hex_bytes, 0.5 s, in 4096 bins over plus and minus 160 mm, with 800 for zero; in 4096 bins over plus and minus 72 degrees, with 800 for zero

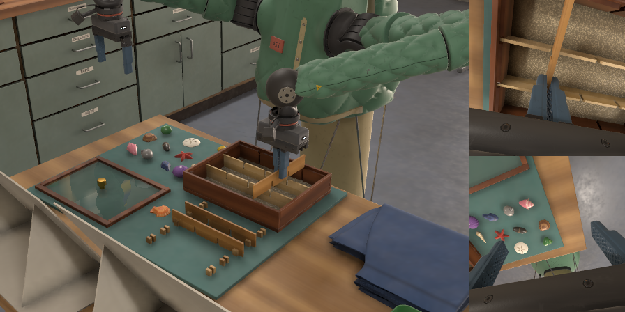R -312 573 1570, 0 100 0, -69 0 72, 110. L 107 736 1280, -2 100 -2, -77 0 63, 3. Base. Camera 822, 0 48 88, 100 0 0

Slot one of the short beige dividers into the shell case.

8018018018008008000008167FF8B08057D8800FF2800800800
